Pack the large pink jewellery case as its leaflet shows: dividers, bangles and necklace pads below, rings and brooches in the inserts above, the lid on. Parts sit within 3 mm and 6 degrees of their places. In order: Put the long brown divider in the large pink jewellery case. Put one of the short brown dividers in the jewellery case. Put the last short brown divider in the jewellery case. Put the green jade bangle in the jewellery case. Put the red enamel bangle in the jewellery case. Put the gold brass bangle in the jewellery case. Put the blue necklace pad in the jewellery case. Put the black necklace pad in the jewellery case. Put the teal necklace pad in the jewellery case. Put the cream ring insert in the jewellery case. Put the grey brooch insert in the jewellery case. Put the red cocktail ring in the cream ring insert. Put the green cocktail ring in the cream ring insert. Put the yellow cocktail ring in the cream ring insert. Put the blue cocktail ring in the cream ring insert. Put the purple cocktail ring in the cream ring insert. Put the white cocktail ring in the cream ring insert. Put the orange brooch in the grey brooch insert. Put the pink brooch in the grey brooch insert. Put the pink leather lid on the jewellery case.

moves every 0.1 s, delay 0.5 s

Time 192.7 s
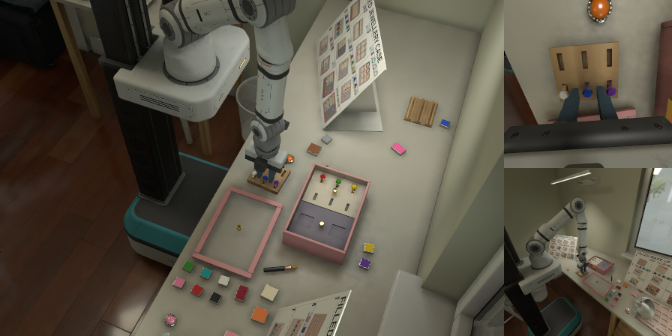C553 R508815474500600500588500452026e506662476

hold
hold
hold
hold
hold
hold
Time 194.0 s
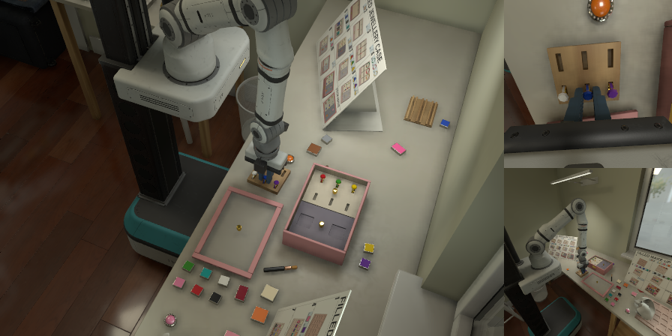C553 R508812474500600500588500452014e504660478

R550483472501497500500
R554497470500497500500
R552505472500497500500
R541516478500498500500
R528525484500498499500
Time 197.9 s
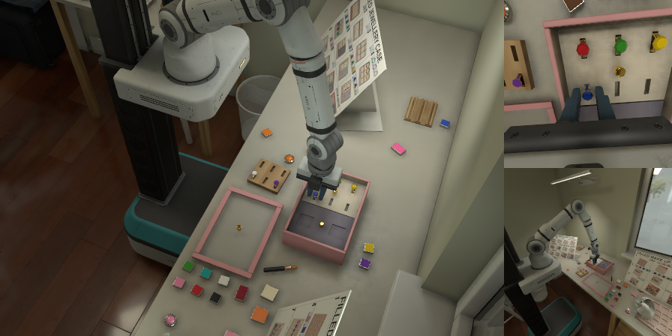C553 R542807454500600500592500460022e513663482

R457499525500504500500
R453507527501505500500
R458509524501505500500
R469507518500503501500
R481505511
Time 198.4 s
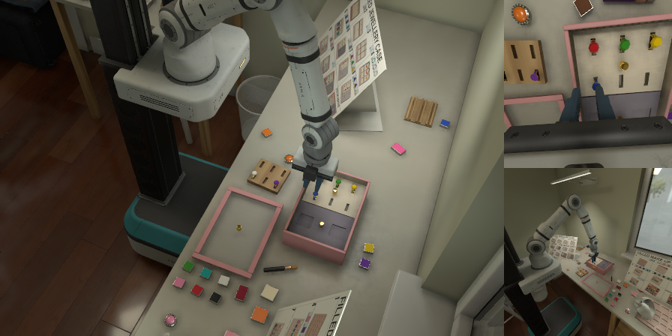C553 R533798459500600500590500457026e507654486

R491502505500501500500
hold
R500500500
hold
hold
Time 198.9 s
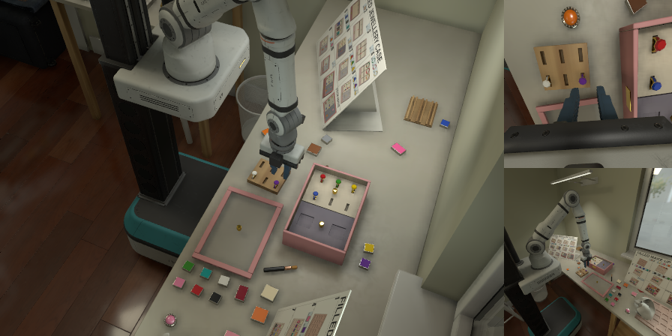C553 R517801469500600500588500452026e502651485

hold
R500508500
R501517500
R501525500
R500528500500499500500
R499523500
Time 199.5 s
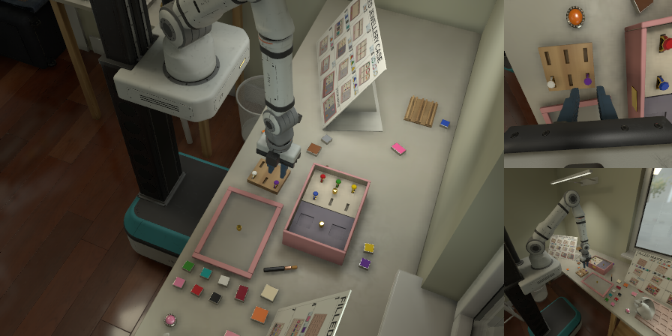C553 R516801469500600500588500452026e502651485

R500515500
R500507500
hold
hold
R500500500500500500480
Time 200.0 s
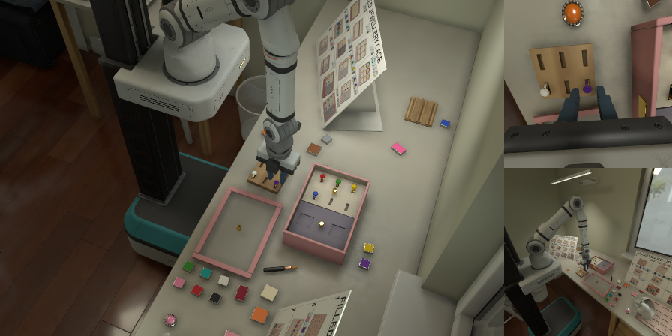C553 R516812469500600500588500453026e508662478

hold
hold
hold
hold
hold
hold
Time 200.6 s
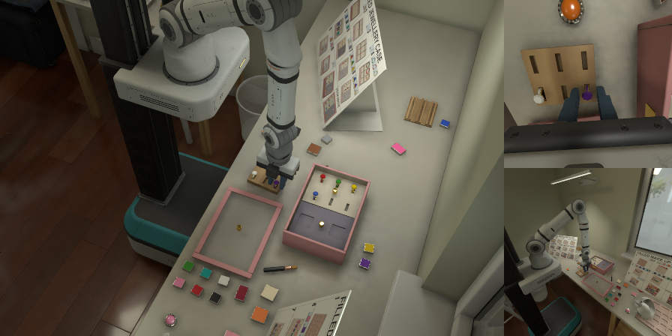C553 R516815469500600500588500453026e509664477

hold
R500493500
R500485500
R500472501
R502462499
R514456492500499500500
R528456485500498500500
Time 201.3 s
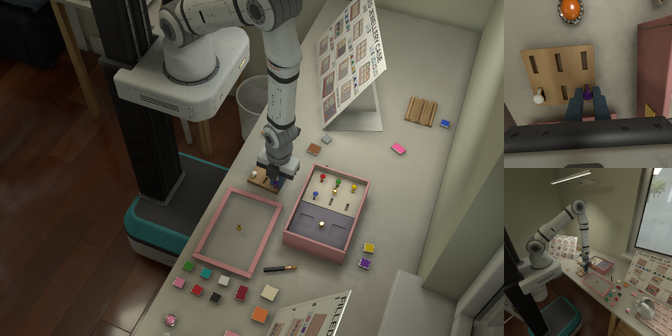C553 R516815469500600500588500453014e508663478

R543468477500497501500
R552484472500497500500
R556497470501497500500
R554505471500497500500
R544515477500497499500
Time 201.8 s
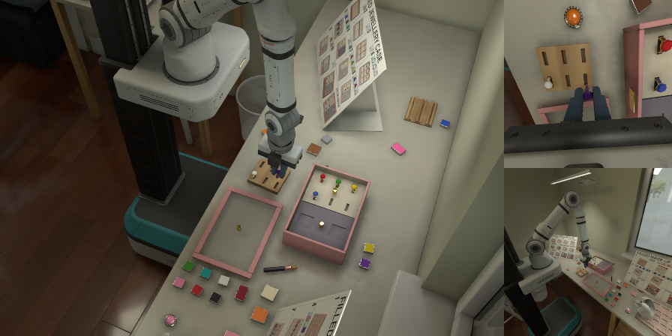C553 R520797467500600500588499453014e500648489

R531523484500498499500
R516525491500498499500
R505521497
R500512500
hold
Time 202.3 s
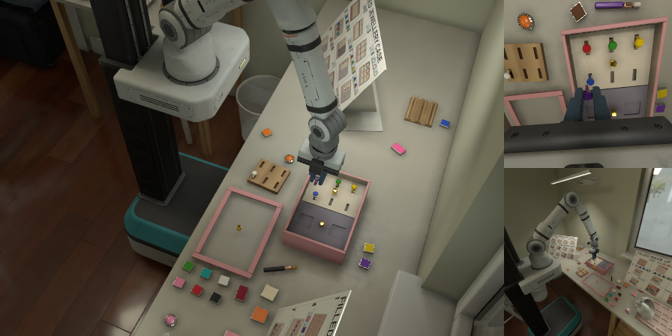C553 R547792452499600500591501458014e510657487

R499501500
hold
hold
hold
R500500500499500500500
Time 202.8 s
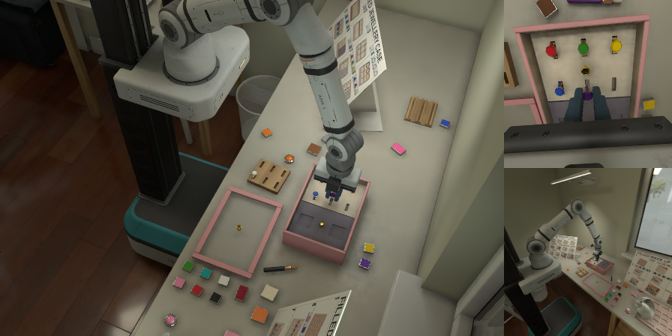C553 R553802449500600501592500461014e515665483

R500501500499500499500
R500502500499500497500
R499503499499500497500
R499504499499500498500
R500505500
R500505500
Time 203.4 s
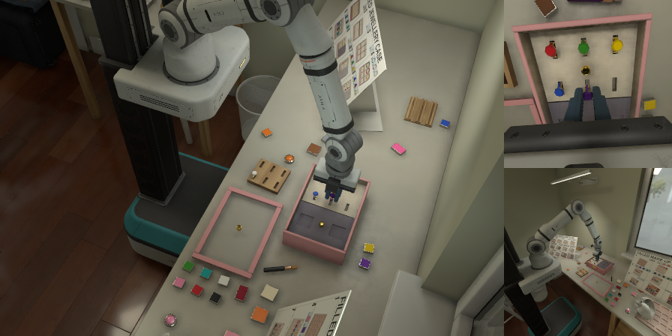C553 R553802449501600500592499461014e515665483

R500505500
R500505500
R500505500
R500504500
R500502500
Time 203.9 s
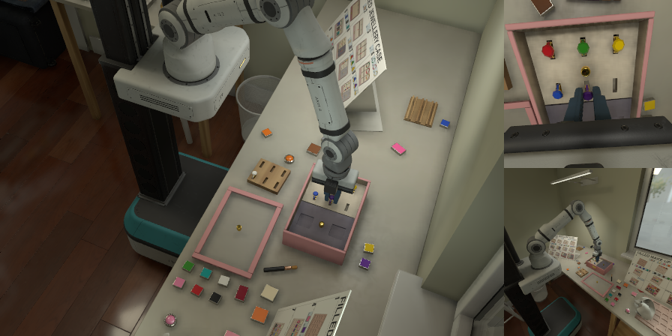C553 R553805449504600498592496461014e515666482

R500500500500500500514
R500500500500500500508
hold
hold
hold
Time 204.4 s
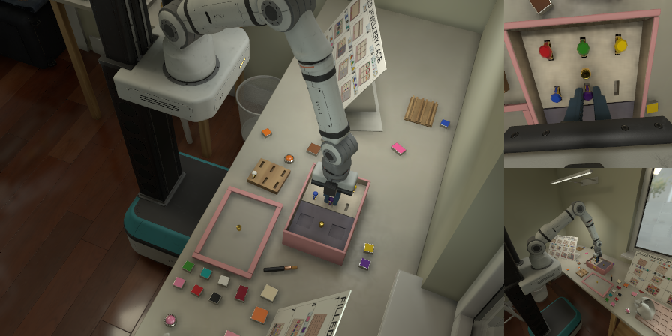C553 R553807449504600498592496461014e516667482

hold
hold
hold
R500492500
R498484501
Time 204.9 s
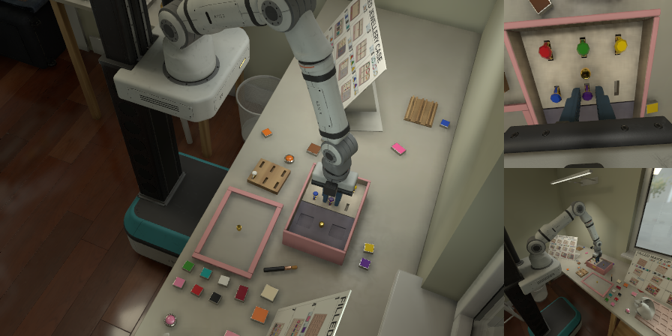C553 R553807449504600498592496461022e516667482

R491476505
R481474510500501501504
R465482519500502501500
R452494526501503501500
R447502529501503501500
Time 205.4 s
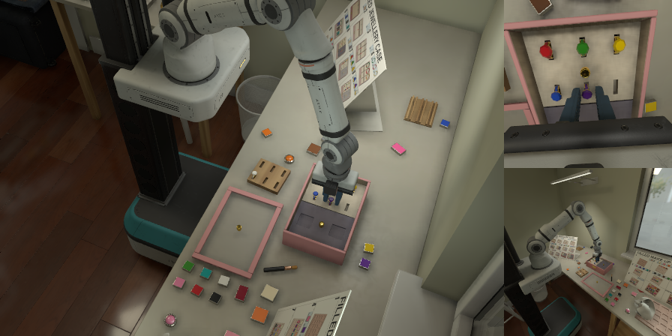C553 R553804449504600498592496461022e515665483

R446505529501503501500
R446506529501503501500
R446507529501503502500
R449507528
R454507525500502501500
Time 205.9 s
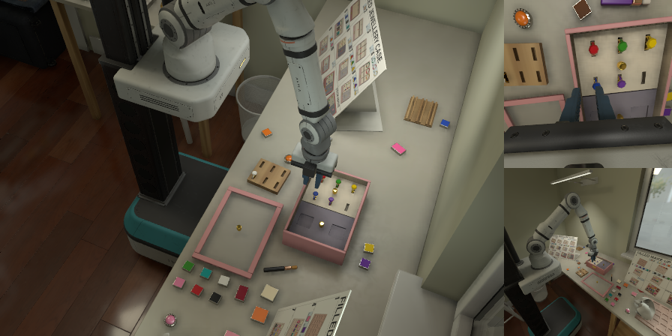C553 R533797460503600499590497457022e505652487

R466505519500502501500
R479503512
R490502506501501501500
hold
hold
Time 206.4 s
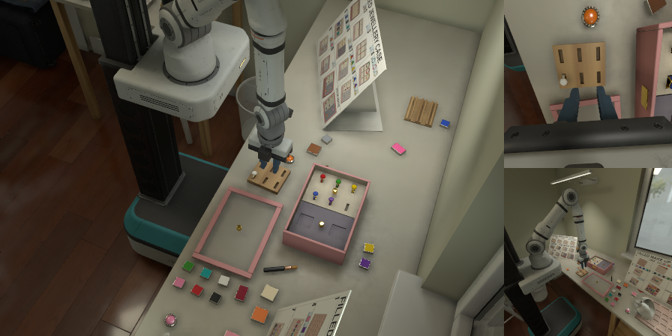C553 R506800475501600499588499453026e498649485

hold
hold
R499508500500499500500
R499516499
R500524499500499500500
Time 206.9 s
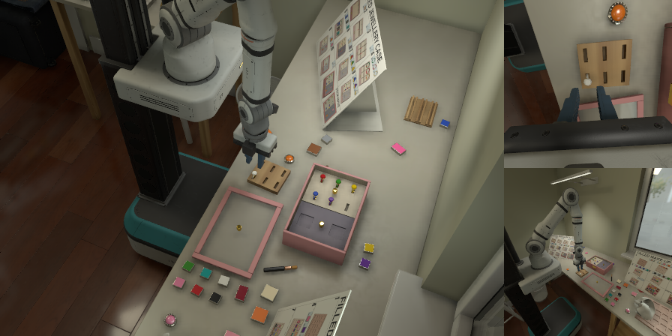C553 R500801478500600500587500451026e496649483

R500527499
R500523500
R500516500
hold
R500502500
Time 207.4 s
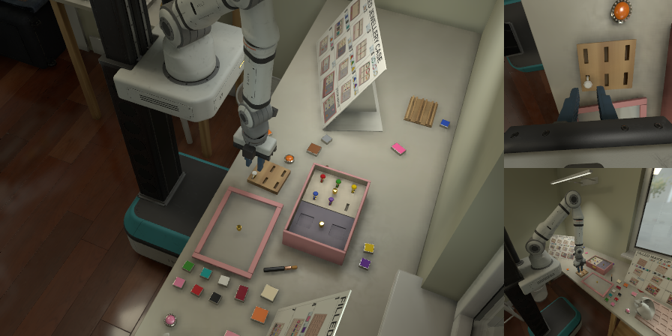C553 R500808478500600500588500453026e500655479

R500500500
R500500500500500499480
hold
R499500500500500500500
hold
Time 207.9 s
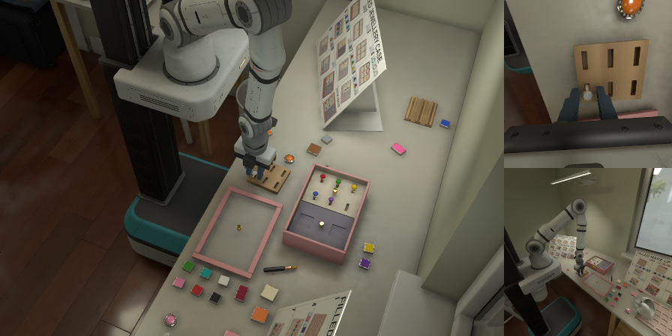C553 R500815478500600500588500453026e503663474

hold
hold
hold
hold
R500494500
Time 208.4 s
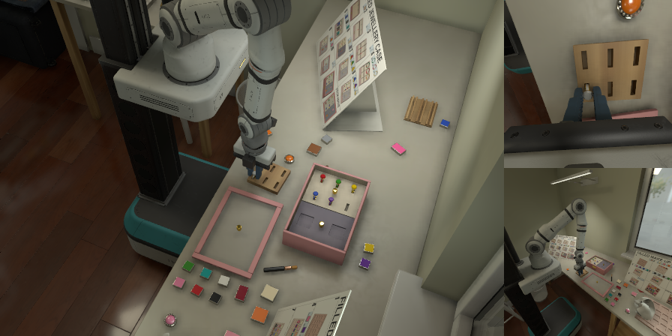C553 R500815478500600500588500453014e503663473

R500487500
R500477500
R501469500
R509460495
R520457490500499500500
R535465483500498500500
R546477477
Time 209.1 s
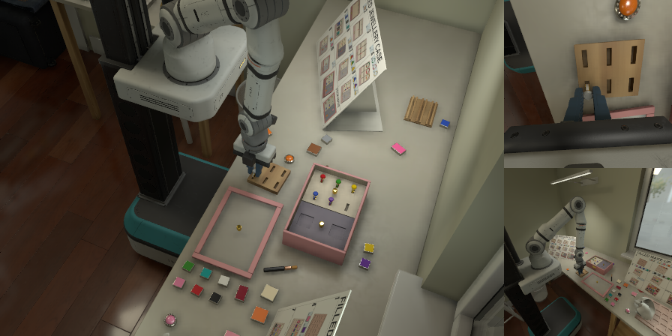C553 R500810478500600500588500453014e500657477

R552488473501498500500
R553495473500498500500
R553499473500498500500
R553500473
R553501473500498499500
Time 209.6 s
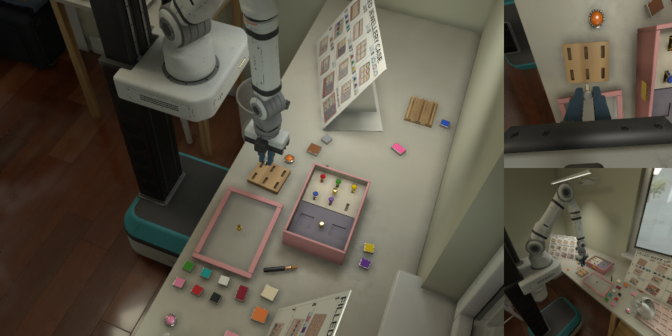C553 R514791471500600500589500454014e495643492

R552501473
R550504475499498499500
R545508477
R534517482500499500500
R522524488500499500500
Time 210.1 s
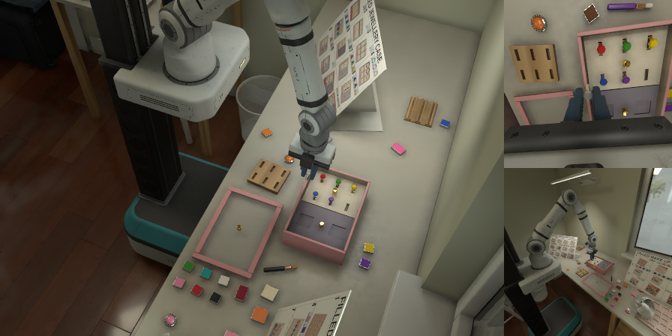C553 R542790456500600500591500458014e506651489

R511524494
R503518498499499499500
R500510500
hold
hold
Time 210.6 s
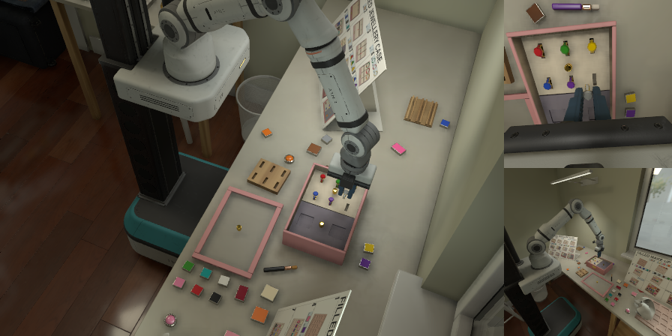C553 R563798445499600500592501460014e517666484

hold
hold
R499500500
R499501500500500499500
R499502500499500498500
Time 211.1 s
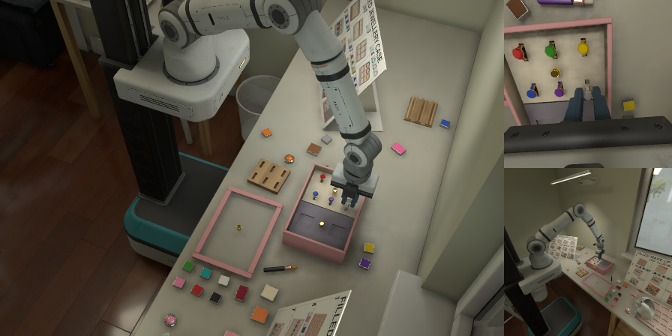C553 R563802445500600500592500461014e519670483

R499502500499500497500
R500503499
R500504500
R500505500
R500505501
R500506501
R500506500
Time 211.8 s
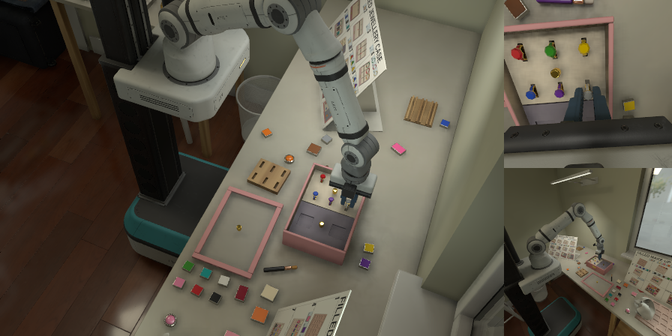C553 R563803445503600499592496461014e519670482

R500504500
hold
R500501500500500500515
R500501500500500500508
hold
